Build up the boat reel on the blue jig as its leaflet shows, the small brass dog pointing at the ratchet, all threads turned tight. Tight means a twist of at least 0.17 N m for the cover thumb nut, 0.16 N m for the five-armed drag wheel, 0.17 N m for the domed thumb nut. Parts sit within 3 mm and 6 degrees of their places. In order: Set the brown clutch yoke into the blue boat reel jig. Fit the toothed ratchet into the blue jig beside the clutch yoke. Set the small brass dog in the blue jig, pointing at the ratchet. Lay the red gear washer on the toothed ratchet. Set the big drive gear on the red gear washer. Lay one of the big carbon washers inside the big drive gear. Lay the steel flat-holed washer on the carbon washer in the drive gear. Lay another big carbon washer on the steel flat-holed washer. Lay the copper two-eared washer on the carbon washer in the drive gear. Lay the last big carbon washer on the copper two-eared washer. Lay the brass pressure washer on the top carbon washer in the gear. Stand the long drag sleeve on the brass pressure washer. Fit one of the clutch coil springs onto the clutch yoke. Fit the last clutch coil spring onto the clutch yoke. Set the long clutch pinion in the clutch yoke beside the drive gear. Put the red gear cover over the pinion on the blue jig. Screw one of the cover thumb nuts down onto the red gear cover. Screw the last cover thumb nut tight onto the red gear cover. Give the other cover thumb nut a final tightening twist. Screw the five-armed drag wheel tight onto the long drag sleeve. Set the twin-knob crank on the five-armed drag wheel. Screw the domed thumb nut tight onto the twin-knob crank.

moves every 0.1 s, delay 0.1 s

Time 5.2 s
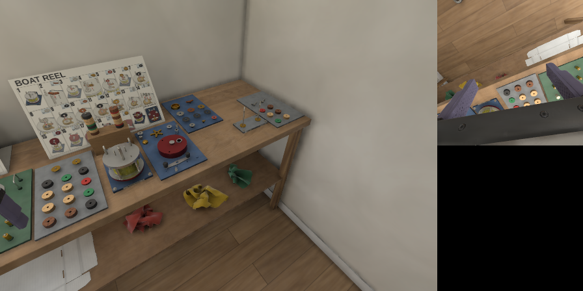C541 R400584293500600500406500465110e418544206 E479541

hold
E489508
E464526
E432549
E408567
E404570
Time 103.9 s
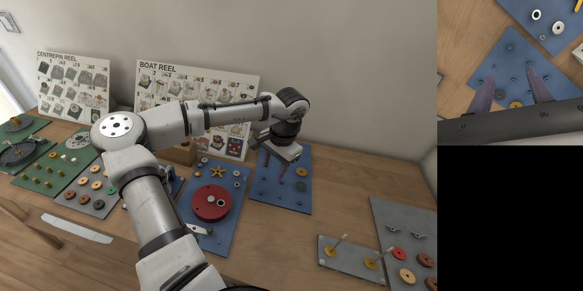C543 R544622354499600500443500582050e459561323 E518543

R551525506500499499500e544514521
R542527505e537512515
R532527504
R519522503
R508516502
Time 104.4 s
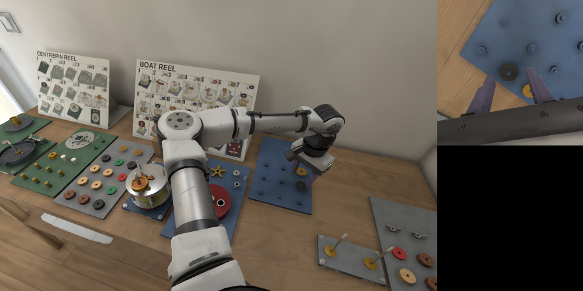C543 R569635356500600500442500581050e482568334 E518543

R502508501
hold
hold
R499505500
R498510500
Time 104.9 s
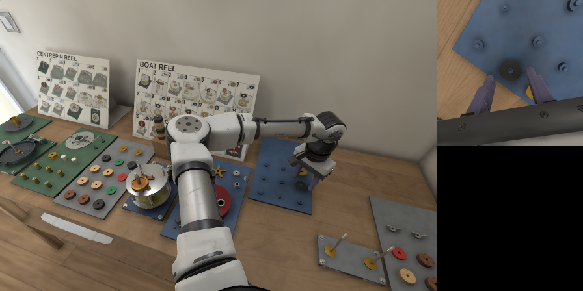C543 R571640357500600500442500581050e484570334 E518543

R498511500
R499509500
R500505500
hold
hold
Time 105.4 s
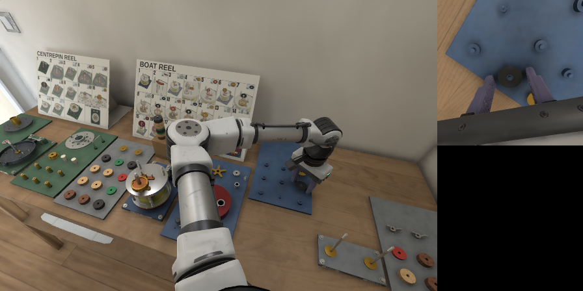C543 R570644356500600500442500581050e483573334 E518543

R500500500500500500484
hold
hold
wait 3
R500499500
R500495500
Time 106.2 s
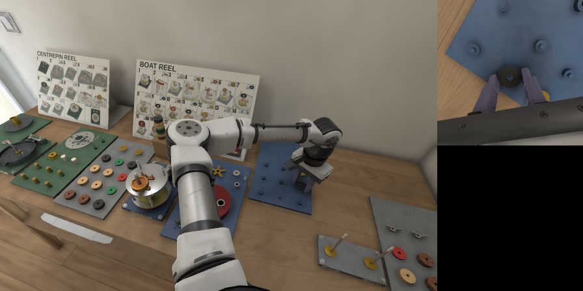C543 R571644356500600500442500581037e483573334 E518543

R498489500e497492499
R492480499e491487497
R484472498500499500500e483482494
R471468496
R458467495500499500500
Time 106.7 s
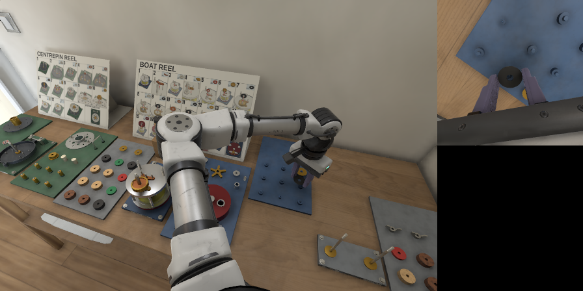C543 R565634356501600501441500581037e479568333 E518543

R450471494500498500500e456484479
R446474493499498501500e453484474
R444477493499498501500e455487471
R444480493499497500500e455490467
R443482493500497500500
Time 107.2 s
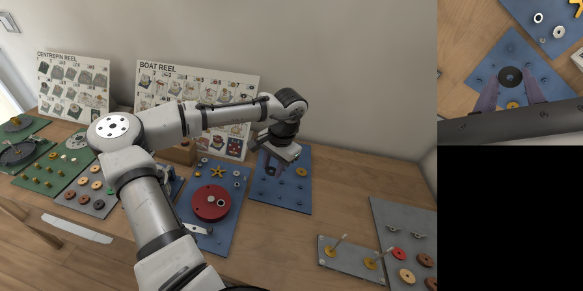C543 R538620353500600500438500579037e456560321 E518543

R442483493500497501500
R442485493499497501500e463495460
R442486493499497500500e466496458
R442487493500497500500e469500457
R442488493e473501457
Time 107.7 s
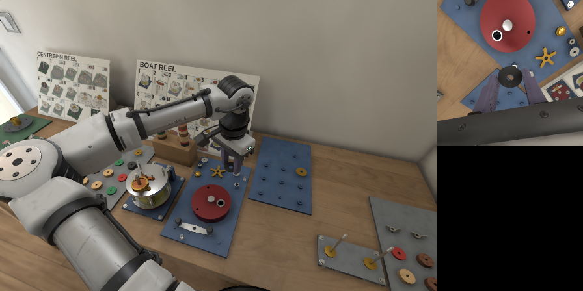C543 R506611349501600500434500575037e434557299 E518543

R442490493500498501500e477500457
R441491493499497501500e480501458
R441491493500497500500e483503459
R441492493500497500500e486503461
R440495493500497501500e489503463
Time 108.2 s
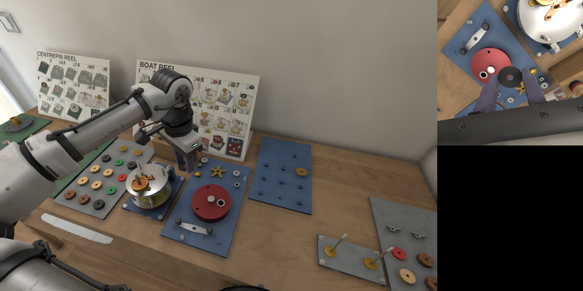C543 R474606346501600500430500572037e421558276 E518543

R441497493500498501500e491505466
R447500494e493506471
R455503494500499500500e496506480
R470507496e497506486
R484508498
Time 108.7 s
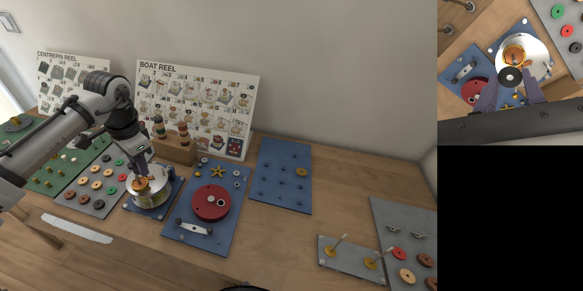C543 R446605343500600500428500569037e416561259 E518543

R493506500
hold
hold
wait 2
R501503500
R501506500
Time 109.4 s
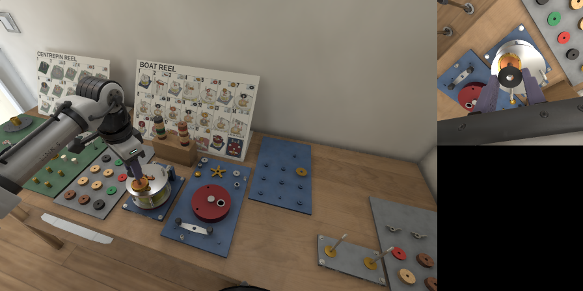C543 R444608342500600500428500569037e416563257 E518543

R501508500
R501508500
R500507500
R500507500
R500512500
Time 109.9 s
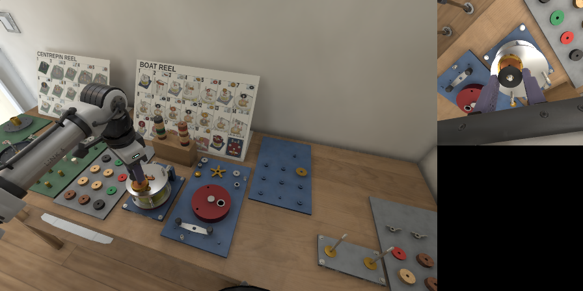C543 R444611342500600500428500569037e416565257 E518543

R500517500
R500516500e499506498
R500512500e500502500
R500507500
hold
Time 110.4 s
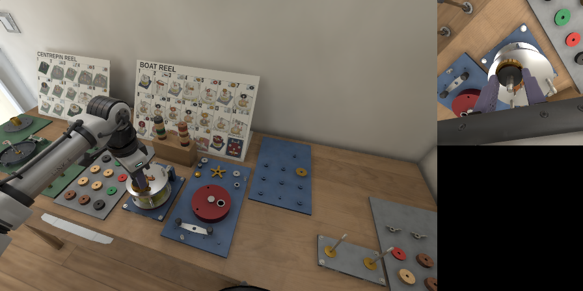C543 R444619342500600500428500570037e415568257 E518543

hold
R500500500500500500510
R500500500500500500506
hold
hold
hold
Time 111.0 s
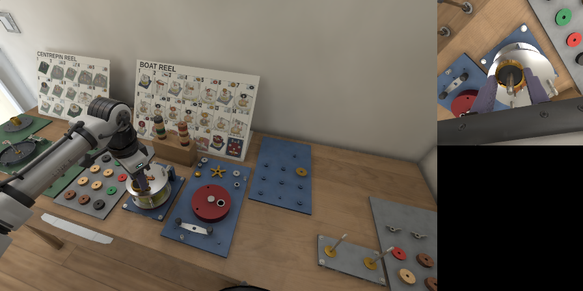C543 R444619342500600500428500570043e415568257 E518543

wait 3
R500494500500500500506
R500486500
R500476500
R501470500
R505475501
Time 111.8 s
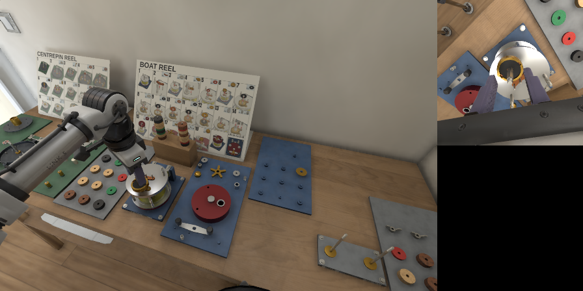C543 R444611342500600500428500570045e416566257 E518543

R511485502e502489505
R524494506e503492513
R538499509e505494523
R549503512e507494530
R555505513
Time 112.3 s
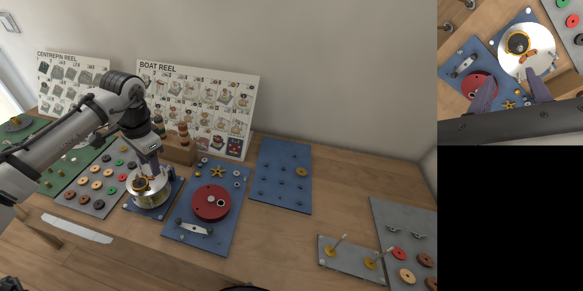C543 R457606345500600500428500569049e417561263 E518543

R558507514
R559507514e515497542
R559508514e519496544
R558508514500501500500e522498545
R558509514e525500545
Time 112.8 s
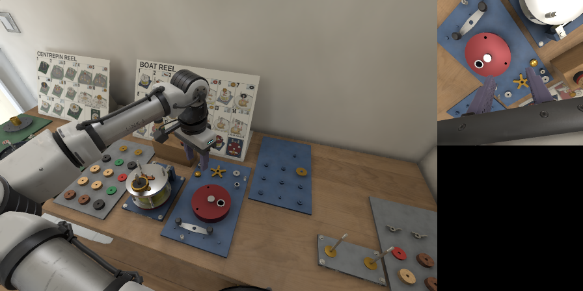C543 R488610352500600500428500570049e425559285 E518543

R558510514e529499544
R558511514e531501542
R557511514e535502541
R558512513e538503539
R558512513e541504537
